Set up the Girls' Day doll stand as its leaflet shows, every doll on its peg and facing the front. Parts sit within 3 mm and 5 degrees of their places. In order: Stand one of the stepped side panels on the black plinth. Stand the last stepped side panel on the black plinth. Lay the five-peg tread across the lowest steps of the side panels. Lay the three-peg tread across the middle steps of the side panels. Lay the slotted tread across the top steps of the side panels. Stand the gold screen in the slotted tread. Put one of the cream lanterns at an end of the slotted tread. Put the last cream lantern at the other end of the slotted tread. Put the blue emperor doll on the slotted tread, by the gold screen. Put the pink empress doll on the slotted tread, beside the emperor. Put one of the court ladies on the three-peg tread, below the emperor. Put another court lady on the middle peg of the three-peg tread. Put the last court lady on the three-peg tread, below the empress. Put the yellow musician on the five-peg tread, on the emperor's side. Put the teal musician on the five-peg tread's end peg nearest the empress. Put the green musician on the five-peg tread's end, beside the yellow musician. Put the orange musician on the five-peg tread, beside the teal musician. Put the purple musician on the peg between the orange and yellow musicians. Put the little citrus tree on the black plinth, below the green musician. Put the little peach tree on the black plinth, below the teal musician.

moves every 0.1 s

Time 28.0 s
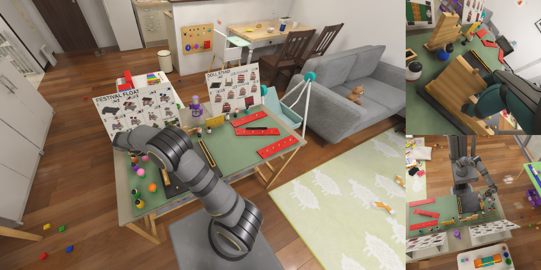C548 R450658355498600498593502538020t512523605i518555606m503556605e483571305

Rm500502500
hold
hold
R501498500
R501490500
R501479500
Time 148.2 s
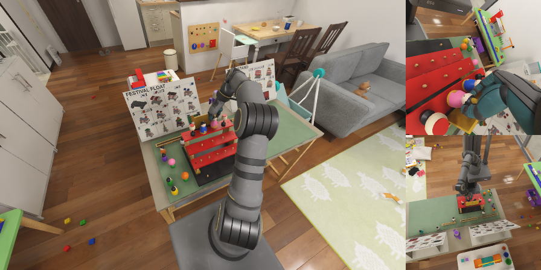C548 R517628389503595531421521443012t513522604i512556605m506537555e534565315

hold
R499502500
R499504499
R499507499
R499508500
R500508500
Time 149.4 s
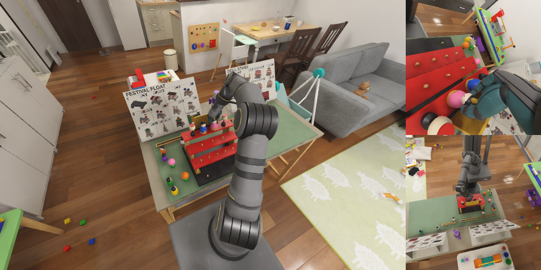C548 R517632389503595531421521443012t513522604i512556605m506537554e534565316

Rt500506499i501494499
R500499501t501502500i501498500m500499501
R500498501t501499500i500501500m500499501
Rt501499500i500501500
R500497499t500498500i499502500
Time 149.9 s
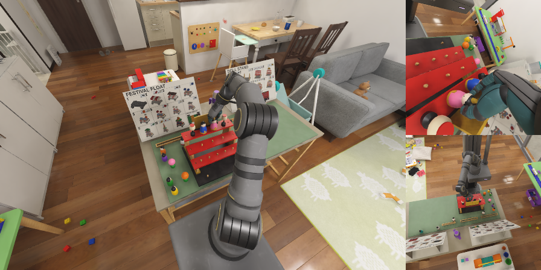C548 R517632389503595531421521443014t513520605i513558606m506537555e534565316

R500490496t500498500i500502500
R500481494t500497500i500503500
R499477494499502500500m500500503
R498478496499505500500m500500505
R495482499499512500500m500500505
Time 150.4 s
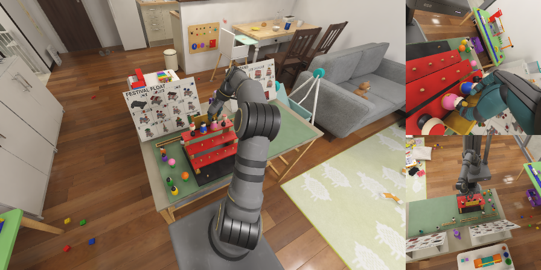C548 R517625387503595531419521445019t513518605i512561606m506537557e533563313

R492485500498518501500m499500504
R490488501498522501500m499500503
R489490502498523501500
R489492502498523501500
R489493502498524501500
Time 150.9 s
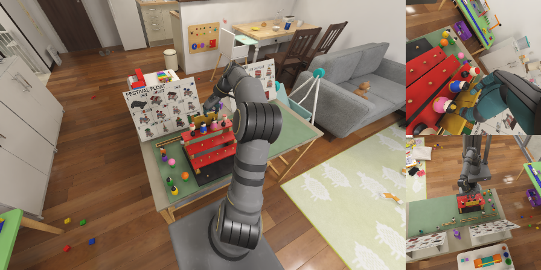C548 R513620388511596527407519469019t513517605i513562606m505536562e531559308

R489495502498524501500
R489495503498523501500
R489496503499523502500
R489496502499523502500
R490496502499524502500
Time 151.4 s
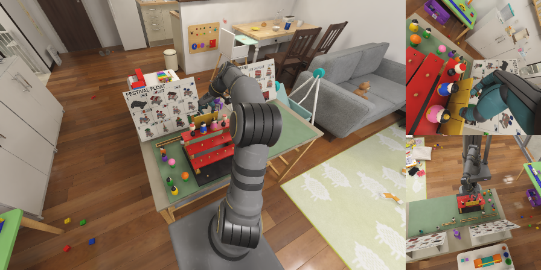C548 R508617388518597518402517508019t513517605i513562606m505536562e529556304

R489497502499523502500
R489497502499523502500
R490498502499523502500
R490498502499523502500
R490498502499523502500
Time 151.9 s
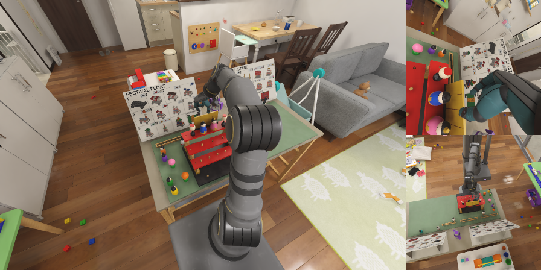C548 R503616389520598509410514542019t513517605i513562606m505536562e526554299

R490499502499523502500
R490499503499524502500
R490500502500524502500
R490500502500524502500
R490501502500523502500
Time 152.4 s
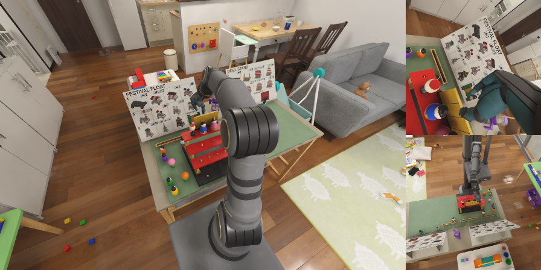C548 R499616389519598501431512572019t513517605i513562606m505536562e523553296

R490502502500523502500
R490502502500523502500
R490502502501524502500
R490502502501524502500
R490503502501524502500
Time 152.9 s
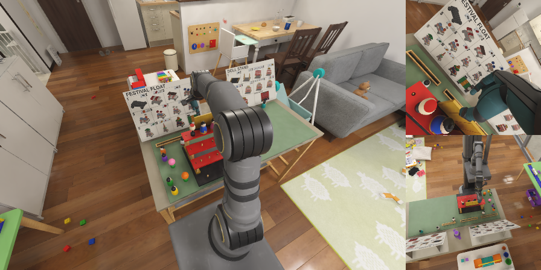C548 R495617390515599496458510590019t513517605i513562606m505536562e520553295

R490504502501523502500
R490504502501523502500
R490505502501524502500
R490505502501524502500
R490506502502524502500
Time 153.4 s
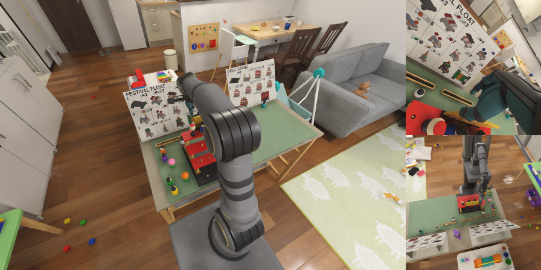C548 R489619391510599492496508600019t513517605i513562606m505536562e515554296

R490506502502523502500
R490507501502523502500
R490508501502524502500
R490510501502524501500
R490511502502524501500
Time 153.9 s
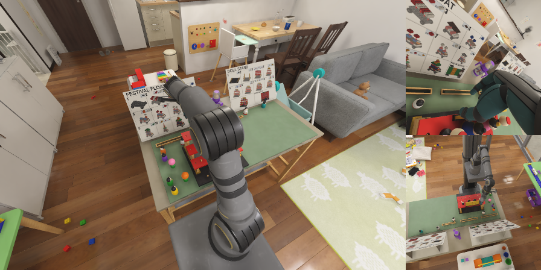C548 R484623391504600493532506594019t513517605i513562606m505536562e508557299

R491512502502523501500
R490513502502523501500
R490514501502523500500
R490516501502524500500
R490518501502524500500
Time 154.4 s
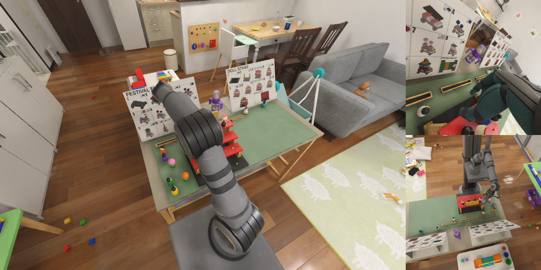C548 R480629392501600495564503577019t513517605i513562606m505536562e500563304

R490521501502523500500
R490525501502523500500
R490530501502523500500
R491537502502523500500
R491544501502522500500
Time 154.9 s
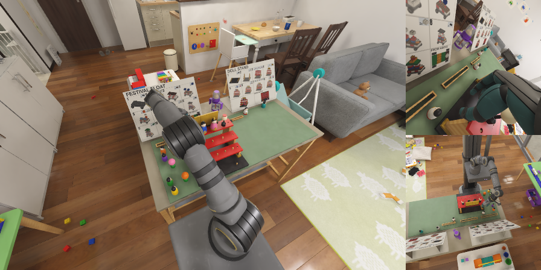C548 R475641392500600498587501549019t513517605i513562606m505536562e491574311

R492548501502517500500
R495547501501512500500
R497541500501507500500
R499532500
R500519500500502500500
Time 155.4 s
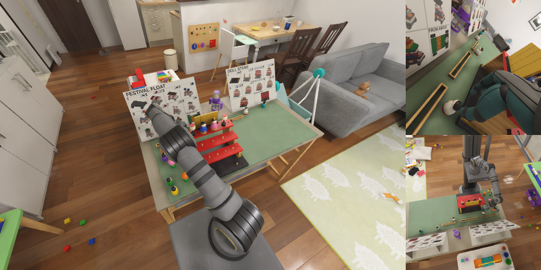C548 R468658396500600500595500531019t513517605i513562606m505536562e479586321

hold
hold
hold
R502508500500499500500
R503516500
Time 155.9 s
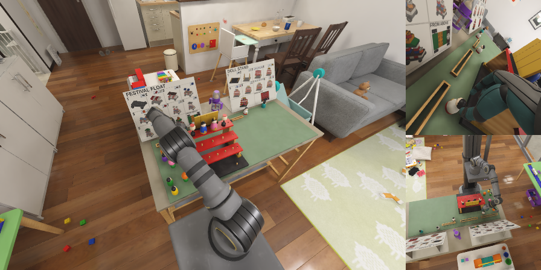C548 R473663392500600500595500531019t513517605i513562606m505536562e485589317

R503521500
R502519501
R501513501
hold
hold
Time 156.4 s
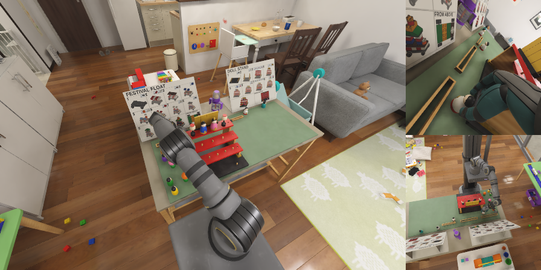C548 R468668397500600500595500531019t513517605i513562606m505536562e478591322

Rt500503500i500496500
Rt500505500i500494500
Rt500505500i500494500
Rt500505500i500493500
Rt500505500i500494500
Ri501493500
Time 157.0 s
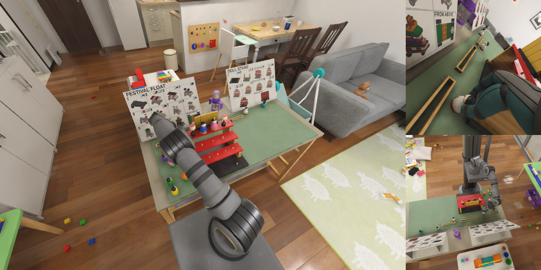C548 R468668397500600500595500531010t513523605i513555606m505536562e478591322

Rt500503499i501495498
Rt500507498i501492497m500500498
Ri501493497m500500497
Rt501510498i501492498
Rt501509498m500500497
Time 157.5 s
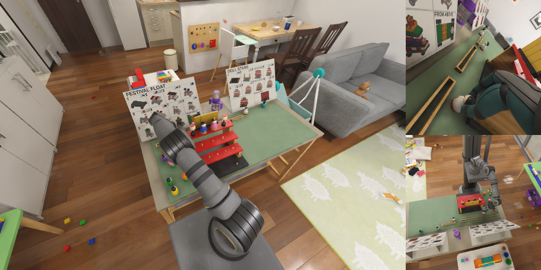C548 R468668397500600500595500531009t513523605i513553605m505537559e478591322

hold
hold
R501488500m500500497
R501475500500499501500
R501459499500497501500
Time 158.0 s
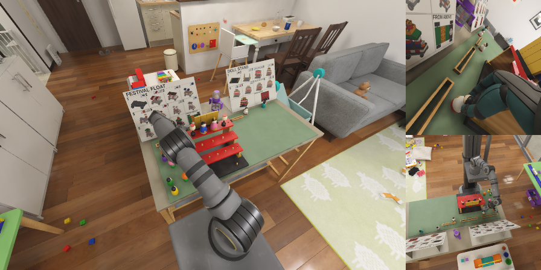C548 R469665396500600500595500531009t513523605i513553606m505537556e479588322

R502449499500495500500
R503441497500490500500
R505438496500484500500
R506443495500480500500
R507451495500478500500
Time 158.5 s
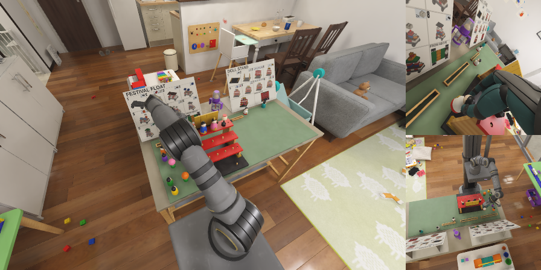C548 R470640395499600500588500548009t513523605i513553606m505537555e484572314

R507460495500477500500
R507466495500476500500
R507472495500476500500
R507475495500477500500
R507478495500477500500
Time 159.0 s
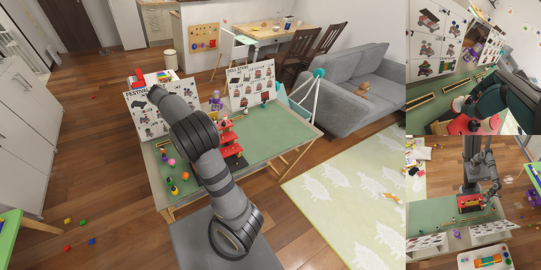C548 R477628389499600500567500574009t513523605i513553606m505537555e500561300

R507480495500477500500
R506482495499476500500
R507483495499477500500
R507485495500477500500
R507486495500477500500
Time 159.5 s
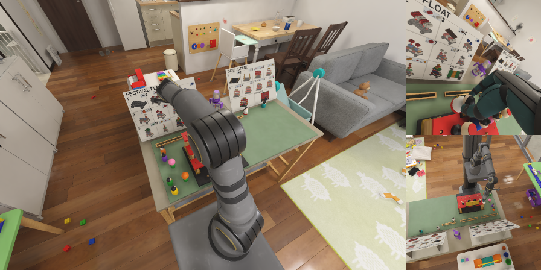C548 R480619386500600499533501595009t513523605i513553606m505537555e510554293

R506487495500476500500
R507488495500476500500
R506490495500476500500
R507491495500477500500
R506492495499477500500
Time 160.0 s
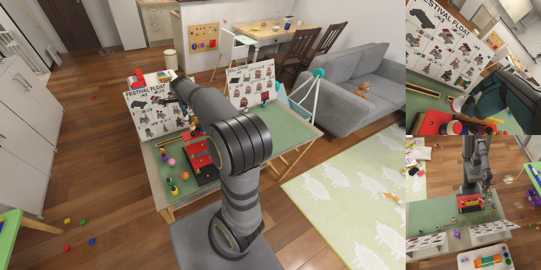C548 R483614384500600499496501600009t513523605i513553606m505537555e517551288

R507492495499477500500
R507493495499476500500
R506494495500476500500
R506494496500476500500
R506495496500476500500
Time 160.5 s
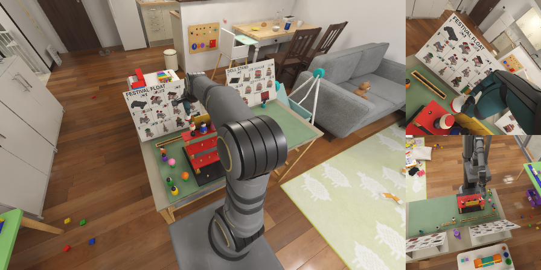C548 R486611381500600499461501592009t513523605i513553606m505537555e521550285

R507496495500476500500
R506497495500476500500
R506497495500476500500
R506498496500476500500
R507499495500476500500
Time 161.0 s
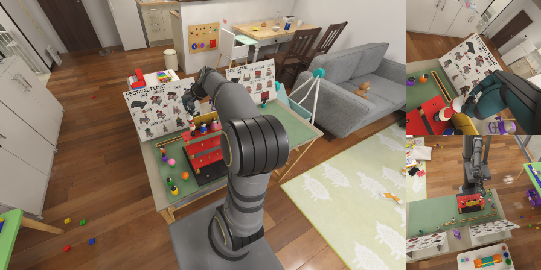C548 R488610379501600499430501571009t513523605i513553606m505537555e522550287

R507500495500476500500
R506500495500476500500
R506501496500476500500t502509498m500501499
R506502495499476500500
R507503495499476499500
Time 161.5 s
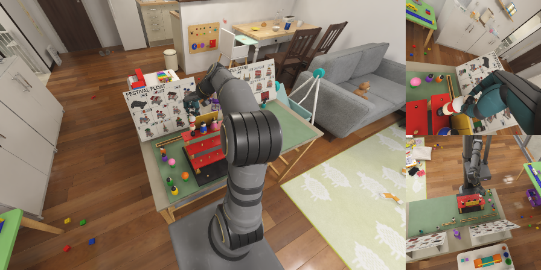C548 R491610377501600499409501541010t513523605i513553606m505538554e522551292

R507503495500476499500
R506504495500476500500
R506505495500477500500
R506506495500477500500
R506506495500477500500
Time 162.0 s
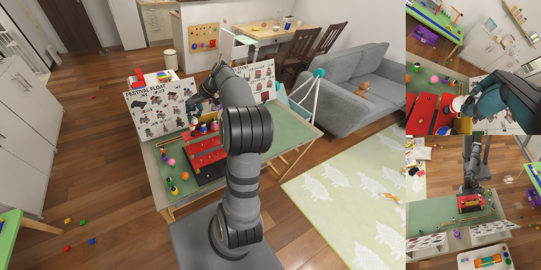C548 R494611374502600500400502509010t514523605i513553606m505538554e522554299

R507508495499476500500
R506509495499476500500
R507510495500477499500
R506511495500477499500
R506513495500477500500
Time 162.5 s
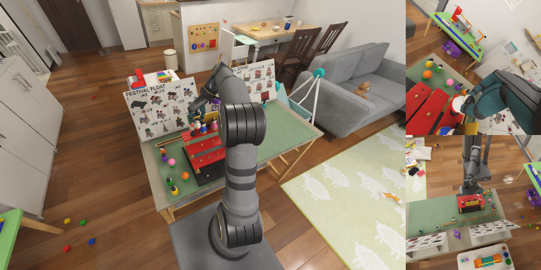C548 R497616372502600500405502469010t514523605i513553606m505538554e522557305

R506516495500476500500
R507519495500476500500
R506524495500477499500
R506528495500478499500
R505534495500481500500
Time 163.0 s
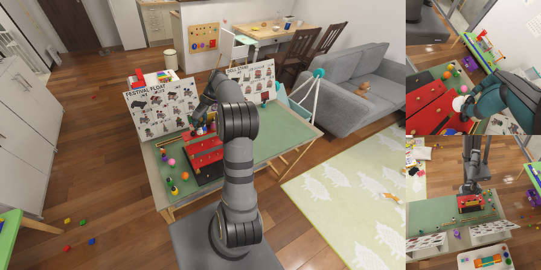C548 R499625369502600501423503437010t514523605i513553606m505538554e521561312

R504537496500484500500
R503536498500490500500
R501530499
R501519500
hold
